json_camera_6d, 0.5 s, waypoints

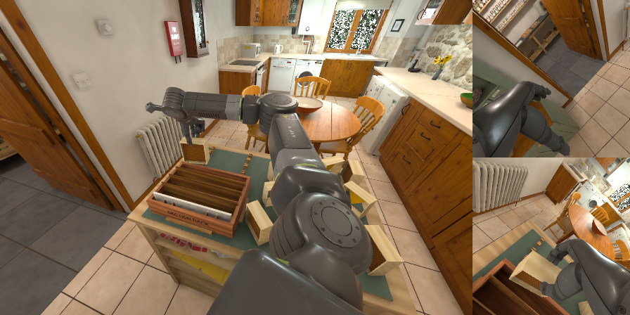R -183 -76 710, 0 78 62, 14 -62 78, 41, tips 15 20 124, 24 75 125, 6 75 125, -9 40 58, -20 37 57. L -623 191 -98, 0 79 62, 84 33 -43, 96, tips 15 12 123, 21 -106 124, 4 -106 125, -13 -107 122, -28 -104 102. Base. Head -57 38. Camera 623, 0 -79 -62
{"right": {"position": [-0.183, -0.076, 0.710], "rotation": [-0.990, -0.086, 0.113, 0.142, -0.616, 0.775], "gripper": 0.041, "thumb": [0.015, 0.020, 0.124], "index": [0.024, 0.075, 0.125], "middle": [0.006, 0.075, 0.125], "ring": [-0.009, 0.040, 0.058], "little": [-0.020, 0.037, 0.057]}, "left": {"position": [-0.623, 0.191, -0.098], "rotation": [0.541, -0.519, 0.662, 0.841, 0.333, -0.426], "gripper": 0.096, "thumb": [0.015, 0.012, 0.123], "index": [0.021, -0.106, 0.124], "middle": [0.004, -0.106, 0.125], "ring": [-0.013, -0.107, 0.122], "little": [-0.028, -0.104, 0.102]}, "base": [0.000, 0.000, 0.000], "head": [-0.999, 0.661]}

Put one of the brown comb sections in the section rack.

{"right": {"position": [-0.218, -0.060, 0.713], "rotation": [-0.953, -0.185, 0.240, 0.303, -0.596, 0.744], "gripper": 0.026, "thumb": [0.017, 0.038, 0.120], "index": [0.023, 0.064, 0.123], "middle": [0.006, 0.065, 0.122], "ring": [-0.009, 0.040, 0.058], "little": [-0.019, 0.037, 0.057]}, "left": {"position": [-0.624, 0.191, -0.098], "rotation": [0.541, -0.519, 0.662, 0.841, 0.333, -0.427], "gripper": 0.096, "thumb": [0.015, 0.012, 0.123], "index": [0.021, -0.106, 0.124], "middle": [0.004, -0.106, 0.125], "ring": [-0.013, -0.107, 0.122], "little": [-0.028, -0.104, 0.102]}, "base": [0.000, 0.000, 0.000], "head": [-0.998, 0.661]}
